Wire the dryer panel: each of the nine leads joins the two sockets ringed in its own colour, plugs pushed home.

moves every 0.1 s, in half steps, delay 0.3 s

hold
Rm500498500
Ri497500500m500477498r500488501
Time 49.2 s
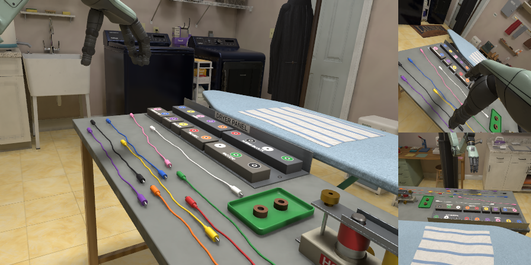C518 R448518439500600500572500570115t519487648i527625649m505626650r484626645e397513354

Ri495500500m501448482r500451492
Ri493500499m502436455r502430465
Rm502453450r503440438
Rm502480464r504472445
hold
Rm500498492r500500491
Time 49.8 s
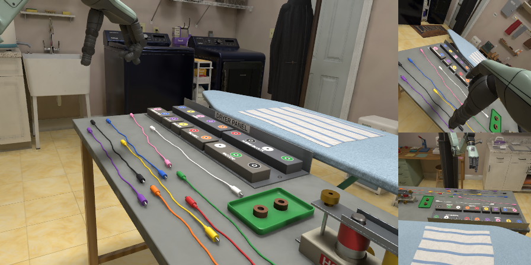C518 R448518439500600500572500570087t519487648i521622649m506563619r484563624e397513354

Ri500501500m500500494
R502502493500502500500t500503501i500497500m500500496
R507502482501508502500t500507501i500494500
R513506462502516503500t500510501i500491500
R521512438504526502500t500511500i500490500
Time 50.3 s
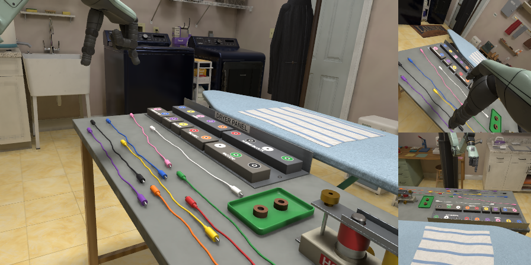C518 R448518439500600500572500569081t520487648i520621650m508552590r487548580e397513354

R529516414505536504500t500510500i500490500
R538520392506546505500t500510500i500489498
R543524379508550504500t500510500i500489492
R542524374508552504500t500510495i501490486
R543524373508552504500t500511488i501491483
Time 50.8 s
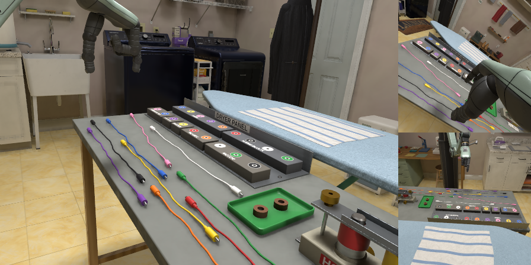C518 R454521423498600504586500550058t520502649i520606650m508553590r487548580e396518347

R543524373507552502500t501510484i501497492
R543526373507552499500t501507487i501496495
R542526374507552499500t502505491i501497498
R543524373507552499500t500501499i500499500r500500499
R544524374508552497500t500508499i501494499m500500498r500500498
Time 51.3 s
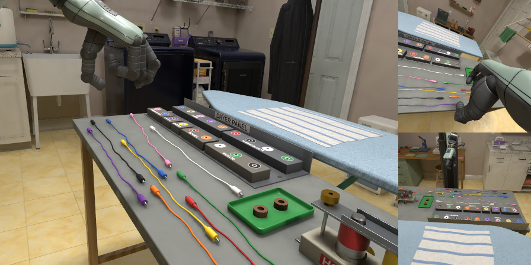C518 R465528389499599515600500504033t521519635i521591633m508553590r487548580e392527328

R544526374506552495500t500500499i500499499m500499500r500500499
R542526374506552495500t500501499i500501500m500500501
R542524374506552495500t501499498i500502499m500500501r500500501
R544524374506552495500i500501500
R543524379505550494500
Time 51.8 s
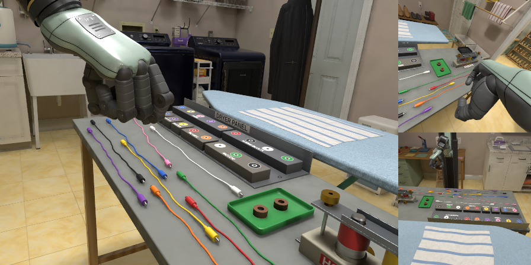C518 R477534354510597522590501456025t522525630i522586630m508552589r487548579e385531314

R540522388502546493500
R532520404501538494500
R527516424501530494500
R521512446501522494500
R514508466500516497500
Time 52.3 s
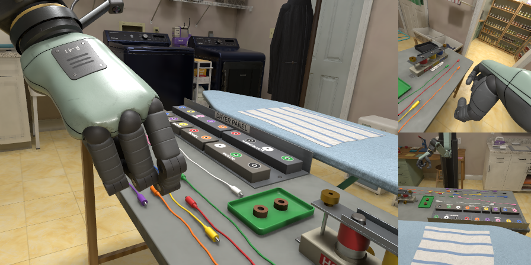C518 R489541322524595520562501421026t522525629i522588631m508552590r487548580e383532307

R507504482499508498500
hold
hold
hold
B500500502
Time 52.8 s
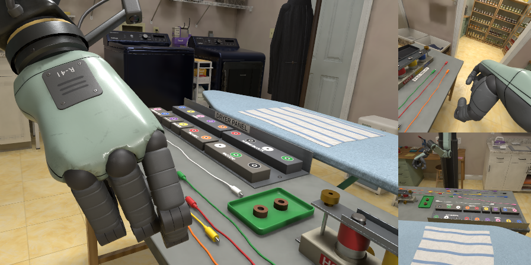C518 R493543311530594517549500413026t522525629i522588631m508552590r487548580e384532306

B501500506
B503500513
B504500519
B505500525
B505500531
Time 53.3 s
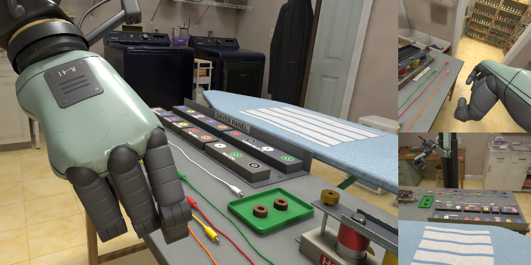C518 R493543312530594517550500414026t522525629i522588631m508552590r487548580e384532306

B506500537
R498498501 B508500541
R500500503 B509500546
B510500551
B510501555
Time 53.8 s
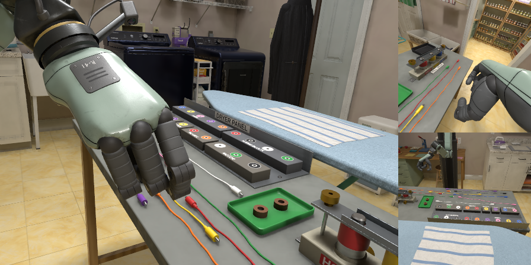C518 R491543330527594521560500420026t522525629i522588631m508552590r487548580e384532311

B511501558
B511501561
R498498501 B512501563
B513501566
B513501567
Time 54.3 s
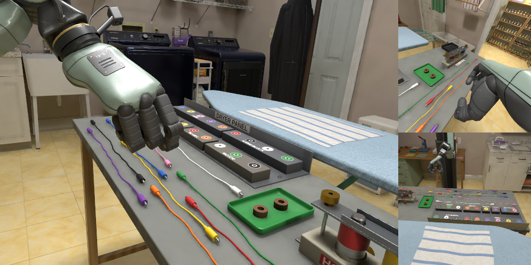C518 R483543362523594526575500434026t522525629i522588631m508552590r487548580e382532321

B513501568
B513501568
B513501568
B512501567
B512501566
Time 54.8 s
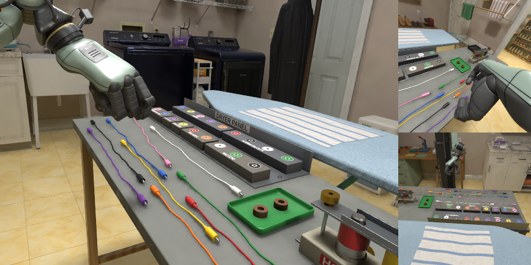C518 R463543399515594531589500455026t522525629i522588631m508552590r487548580e377532332

B512501564
B512501561
B511501558
B510501555
R502500499 B509501551
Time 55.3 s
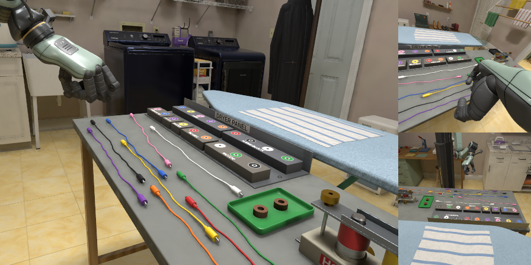C518 R433543430506594534598500481026t522525629i522588631m508552590r487548580e367532344

B509501547
B508501542
B507501536
B506501531
B505501525
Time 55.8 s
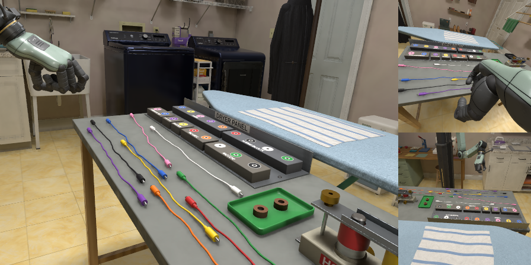C518 R410543446500594534600500499026t522525629i522588631m508552590r487548580e361532348

R502500499 B503501520
B502501514
B501501508
R502500499 B502501501
B507501493
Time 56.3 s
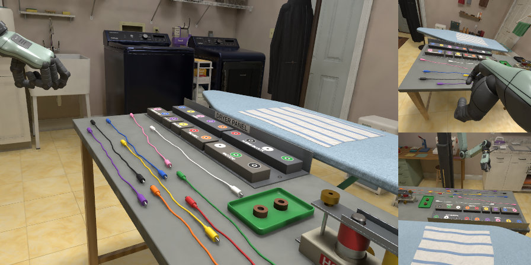C518 R396543452497594534600500509026t522525629i522588631m508552590r487548580e356532351

B516500484
B525500473
R499502506 B533499464
B540499456
B547498450
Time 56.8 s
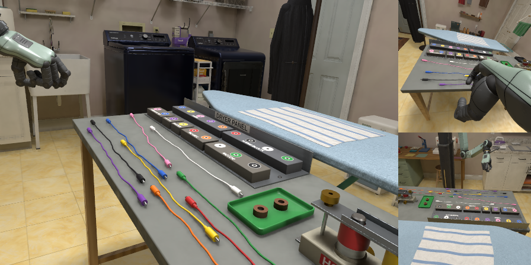C518 R397543456497594535600500508026t522525629i522588631m508552590r487548580e355532354

R503500500 B552497444
B556496440
B559496440
R501502502500502500500 B561496440
B561496440
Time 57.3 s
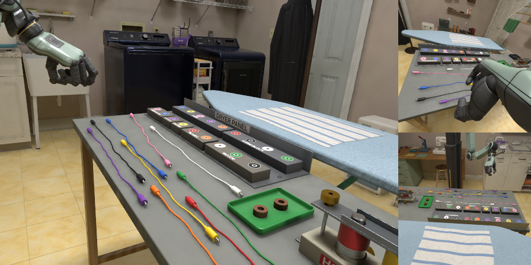C518 R415543473504594534599500488026t522525629i522588631m508552590r487548580e355532383

R500500500500500500500 B560496441
B557496445
B554496449
B549497455
B542497462
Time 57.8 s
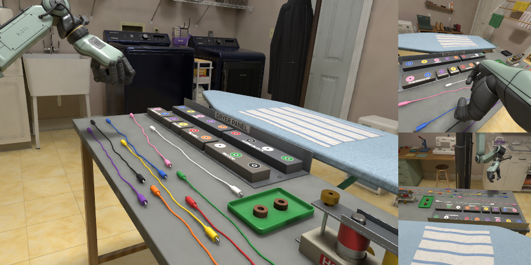C518 R438543488511594532595500468026t522525629i522588631m508552590r487548580e360532408

B535498468
R498498497 B527498476
B518498485
R497498500 B510499493
hold
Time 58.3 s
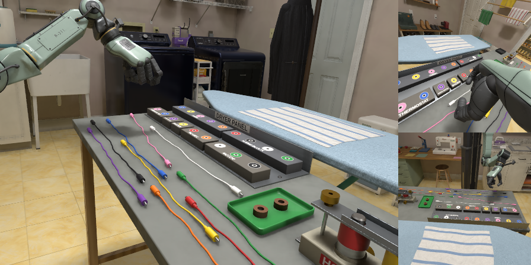C518 R458543496516594530589500453026t522525629i522588631m508552590r487548580e369532432

hold
hold
hold
hold
hold
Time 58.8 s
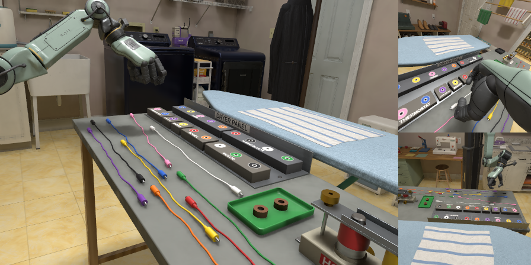C518 R460543498517594530588500452026t522525629i522588631m508552590r487548580e371532436

hold
hold
hold
hold
hold
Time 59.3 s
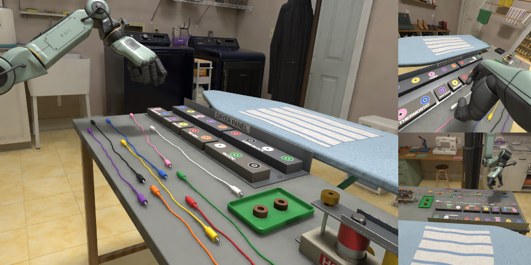C518 R460543498517594530588500452026t522525629i522588631m508552590r487548580e371532436

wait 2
R499510498498506501500t500498500i500502500
R497522500495512504500
R494542499489522506500
R492562499486534508500
R489578499487542513500
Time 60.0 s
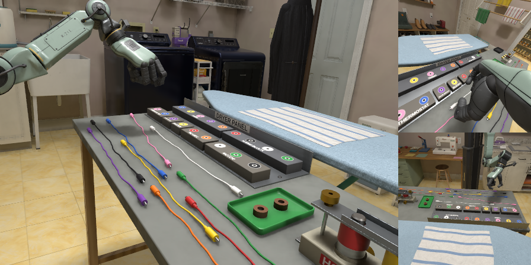C518 R460544498517594529586500449028t522524629i522589631m508552590r487548580e371532436

R490584497487544515500
R492576496487540515500
R493560498490532513500
R494538499493520508500
R497522500496512505500
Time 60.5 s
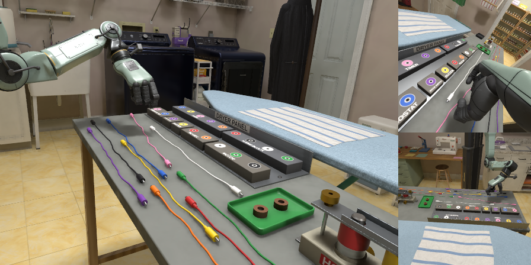C518 R458564496514598512563500423029t522523629i522590631m508552590r487548580e375530444

R497510500
hold
hold
hold
hold
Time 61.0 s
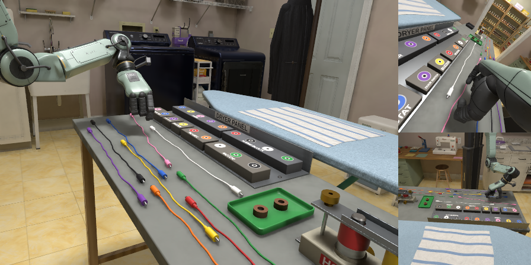C518 R457572496509599506551500414029t522523629i522590631m508552590r487548580e379528450

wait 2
R511508504t500503500i500497500
R520518510498500501500t500504500i500495500
R527530515
R531536517t500504500i501495500
R521532511i501495500
R509522505t500503500i501495500
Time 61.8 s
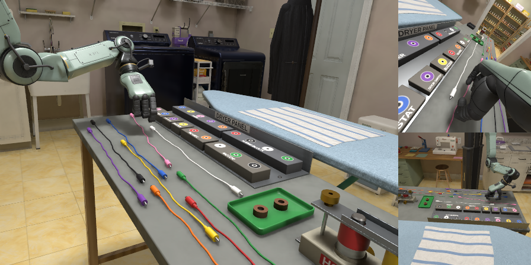C518 R460575498509600505551500414024t523526629i522586631m508552590r487548580e382526452

R501510502t500503500i501495500
R500502500t500503500i500495500
Rt500503500i500495500
Rt500503500i500495500
Rt500503500i501495500
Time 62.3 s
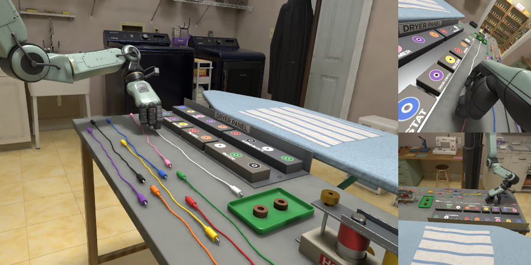C518 R463581499509600505551500414016t523531629i524579631m508552590r487548580e384525454

Rt500503500i501495500
Rt499500500i500499500
Rt500502499i500497498m500500499r500500499
Rt500504497i500496497m500500496r500500497
Rt500507497i501493497r500500496
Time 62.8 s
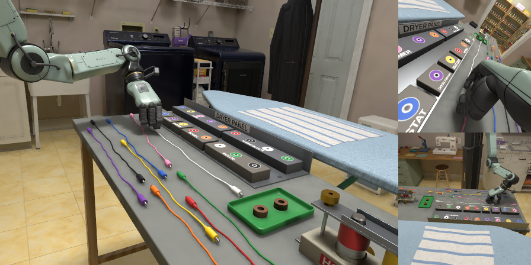C518 R463581499509599505551500414009t522534629i524573631m508552590r487548580e384525454

Rt500506498i501494498m500500496r500500496
Rt500500502i500501502m500500503r500500503
Rt500501503i500500503
Rt500502502i500498502
Rt500505500
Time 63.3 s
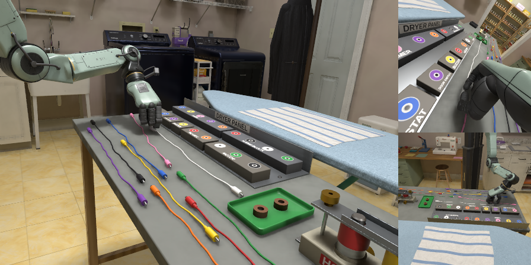C518 R463581499509599505551500414000t522541627i525567628m508552586r487548576e384525454

Rt500506500i500495500
R500500500t499500500i499505500
Rt500495500i499511500
Rt500490500i498516500
Rt500489500i498512500
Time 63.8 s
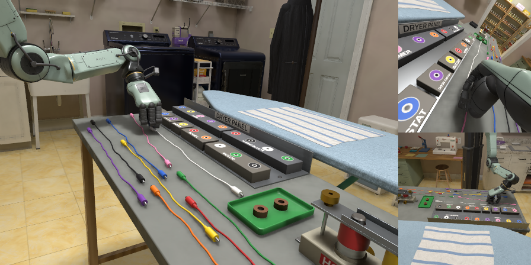C518 R463581499509599505551500414000t522545629i525564631m508552589r487548580e384525454

Rt500488500i499510500
Rt500489500i499509500
Rt500490502i499509500
Rt500494500
hold
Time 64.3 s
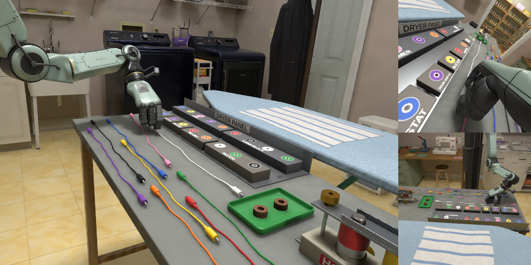C518 R463581499509599505551500414020t522529628i523584631m508552589r487548580e384525454

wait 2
R500498500
R500494500
R500488500
R499482498
R496468498
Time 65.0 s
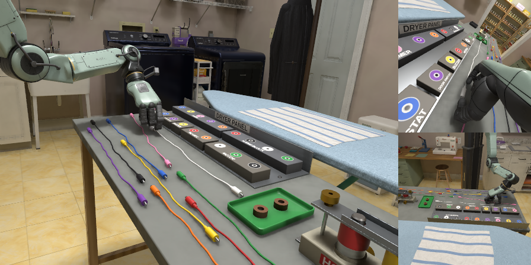C518 R463580499509599505551500414029t522523629i522590631m508552589r487548580e384525454

R491460495
R477474487
R469492483
R473500485
R485500491
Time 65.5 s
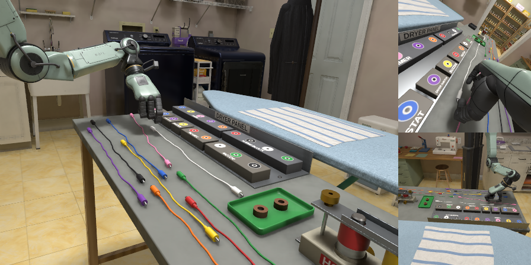C518 R462574499509599505551500414029t522523629i522590631m508552589r487548580e384525454

R494502495
hold
hold
hold
hold
